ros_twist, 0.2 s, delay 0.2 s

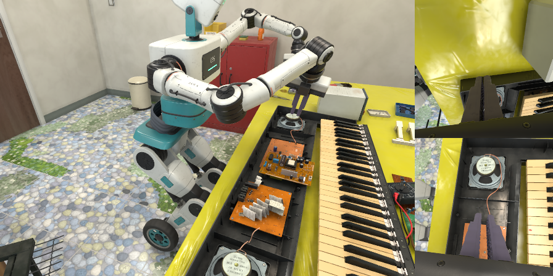R 502 -69 145, -11 42 -90, 98 -9 -17, 11. L 476 280 114, 10 -39 -92, 99 4 9, 3. Base. Camera 506 -974 516, -32 81 -50, 93 36 0

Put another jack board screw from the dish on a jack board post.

right_twist: {linear: {x: -0.022, y: 0.208, z: 0.011}, angular: {x: 0.37, y: -0.28, z: 0.57}}
right_gripper: {position: 0.011}
left_twist: {linear: {x: 0.001, y: -0.284, z: 0.011}, angular: {x: -0.42, y: 0.09, z: 0.30}}
left_gripper: {position: 0.006}
cmd_vel: {linear: {x: 0.000, y: 0.000}, angular: {z: 0.00}}
